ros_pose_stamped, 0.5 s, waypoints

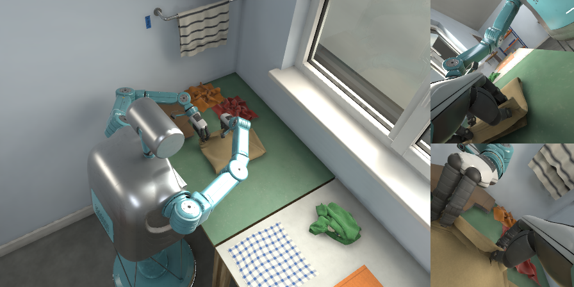R 593 173 868, 6 21 -98, 26 94 21, 3, tips 18 29 124, 21 47 125, 8 47 125. L 466 172 868, 3 -41 -91, -7 91 -41, 1, tips 13 -29 124, 21 -46 124, 3 -46 125. Base. Camera -190 -717 2218, 40 48 -78, 80 -60 3
right_pose: {position: {x: 0.5928, y: 0.1732, z: 0.8683}, orientation: {x: 0.131, y: 0.986, z: 0.107, w: 0.015}}
right_gripper: {position: 0.0031}
right_thumb: {thumb_x: 0.0177, thumb_y: 0.0291, thumb_z: 0.1243}
right_index: {index_x: 0.0211, index_y: 0.0473, index_z: 0.1247}
right_middle: {middle_x: 0.0076, middle_y: 0.0472, middle_z: 0.1249}
left_pose: {position: {x: 0.4658, y: 0.1716, z: 0.8684}, orientation: {x: -0.036, y: 0.977, z: -0.209, w: 0.007}}
left_gripper: {position: 0.0015}
left_thumb: {thumb_x: 0.0129, thumb_y: -0.0295, thumb_z: 0.1236}
left_index: {index_x: 0.0208, index_y: -0.0460, index_z: 0.1242}
left_middle: {middle_x: 0.0031, middle_y: -0.0459, middle_z: 0.1252}
base: {forward: 0.0000, left: 0.0000, turn_left: 0.000}

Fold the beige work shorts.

right_pose: {position: {x: 0.5948, y: 0.1872, z: 0.8451}, orientation: {x: 0.132, y: 0.983, z: 0.125, w: 0.018}}
right_gripper: {position: 0.0000}
right_thumb: {thumb_x: 0.0180, thumb_y: 0.0595, thumb_z: 0.1128}
right_index: {index_x: 0.0184, index_y: 0.0280, index_z: 0.1149}
right_middle: {middle_x: 0.0047, middle_y: 0.0373, middle_z: 0.1196}
left_pose: {position: {x: 0.4676, y: 0.1851, z: 0.8446}, orientation: {x: -0.036, y: 0.975, z: -0.220, w: 0.010}}
left_gripper: {position: 0.0000}
left_thumb: {thumb_x: 0.0177, thumb_y: -0.0566, thumb_z: 0.1134}
left_index: {index_x: 0.0184, index_y: -0.0280, index_z: 0.1148}
left_middle: {middle_x: 0.0053, middle_y: -0.0381, middle_z: 0.1195}
base: {forward: 0.0000, left: 0.0001, turn_left: 0.000}
